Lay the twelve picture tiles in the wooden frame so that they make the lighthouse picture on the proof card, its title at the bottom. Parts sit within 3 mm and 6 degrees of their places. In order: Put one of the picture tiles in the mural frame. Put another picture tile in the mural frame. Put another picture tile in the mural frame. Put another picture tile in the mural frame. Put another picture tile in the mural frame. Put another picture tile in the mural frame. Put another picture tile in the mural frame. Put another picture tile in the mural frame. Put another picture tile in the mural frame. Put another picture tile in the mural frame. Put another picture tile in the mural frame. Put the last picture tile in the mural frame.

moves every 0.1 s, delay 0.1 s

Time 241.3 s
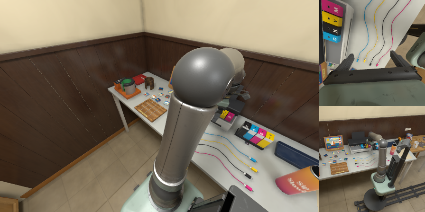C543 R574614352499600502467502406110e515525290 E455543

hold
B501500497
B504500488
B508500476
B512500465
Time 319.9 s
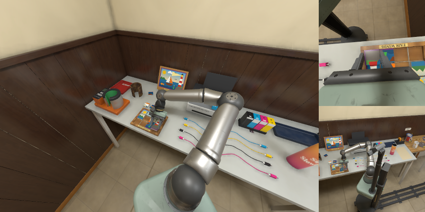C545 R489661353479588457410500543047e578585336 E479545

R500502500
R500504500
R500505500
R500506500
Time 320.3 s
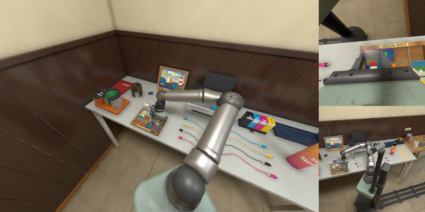C545 R489662353479588457410500544047e578586336 E479545

R500506500
R500505500
R500503500
R500502500
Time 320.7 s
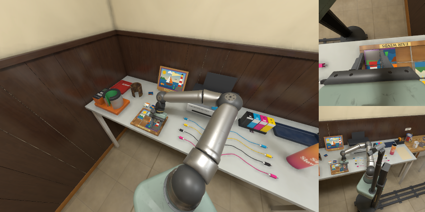C545 R489664352479588457410500544047e578587337 E479545

hold
hold
hold
R500500500500500500516
hold
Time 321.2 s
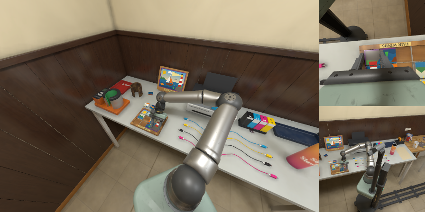C545 R489665352479588457410500544047e578587337 E479545

hold
hold
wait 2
R498490505499503500500
R496481512499508501500
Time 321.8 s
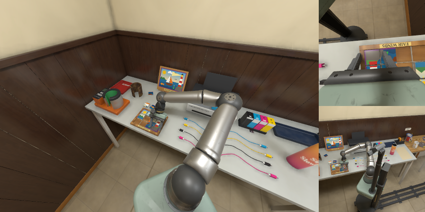C545 R489664353479588457410500544063e578587337 E479545

R490478527500519501500
R484479542500529500500
R481485550500535500500e491490502
R481490553500537501500e490493504
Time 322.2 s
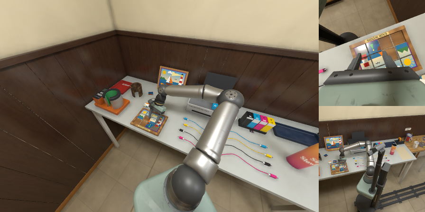C545 R484655367465588466430500572063e577582336 E479545

R481494555500538501500e486491505
R481498555500539501500
R481501555500538501500
R482503555500538501500
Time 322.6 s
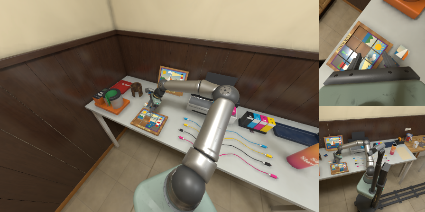C545 R475653391451587491482500598063e570578338 E479545

R483507553501537500500
R485510548501533500500
R488512539501526500500e470494510
R492513528501519500500
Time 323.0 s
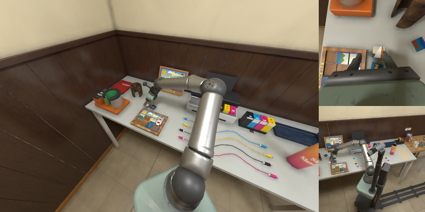C545 R468656413453587516533500594063e556572343 E479545

R496511514501511500500
R498508505500504500500
R500504501500501500500
hold
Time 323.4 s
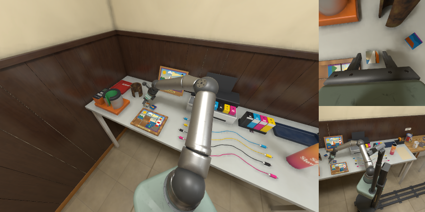C545 R466660419455587523546500589063e549572345 E479545

hold
hold
R500504500
R500508500
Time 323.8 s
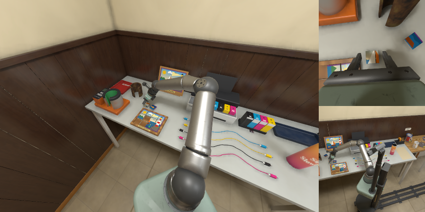C545 R466660419456587523546500589063e549572345 E479545

R500511500
R500512499
R500511499
R500509500
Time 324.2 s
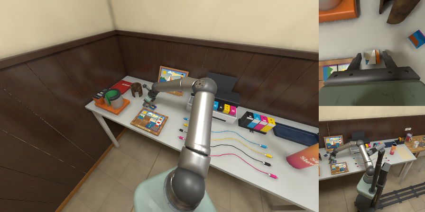C545 R466665419456587523546500589063e548574347 E479545

R500507501
R500505500
hold
R500501500
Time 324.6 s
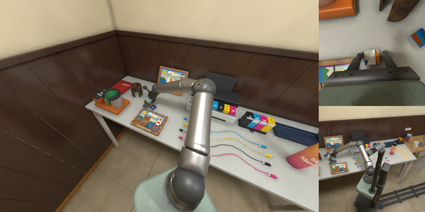C545 R466668419456587523546500589063e548575347 E479545

R500500500500500500475
R500500500
hold
hold
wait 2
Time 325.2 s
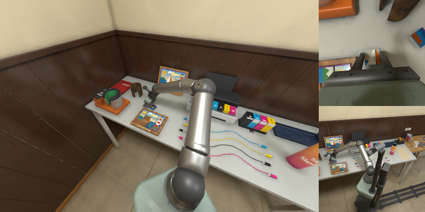C545 R466668419456587523546500589047e548575347 E479545

R500490498500502500500
R501480495500506500500
R502475487500514500500
R502475479500523500500
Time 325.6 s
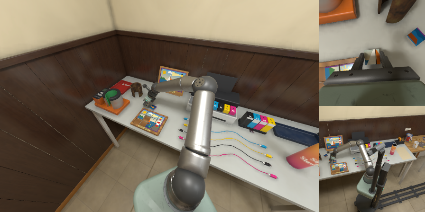C545 R467663417457586526552500585047e547571345 E479545

R503480474500527499500
R504487474499529499500
R505493475499529500500
R505495475500529500500e442470461
